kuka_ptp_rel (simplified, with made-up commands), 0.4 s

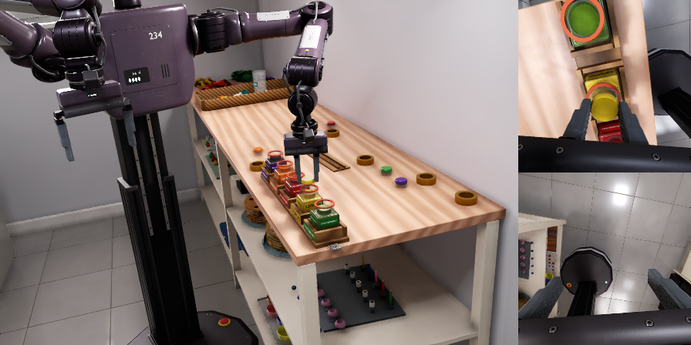R joints -41 140 52 108 -77 33 149, 464 -217 360, 0 0 -100, 0 -100 0, 110. L joints 94 66 -113 113 -71 -6 103, 403 301 127, -1 0 -100, -54 -84 0, 35. Torso joints 863. Base. Camera 1437 -388 639, -82 43 -36, 50 86 -10

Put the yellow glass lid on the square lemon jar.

R: PTP_REL {A1 -0.04, A2 0.05, A3 -0.01, A4 -0.08, A5 0.02, A6 0.01, A7 -0.03}
L: PTP_REL {A1 -1.50, A2 -0.34, A3 -0.44, A4 -1.05, A5 1.59, A6 -0.85, A7 -0.83}
L: GRIP(24.8)
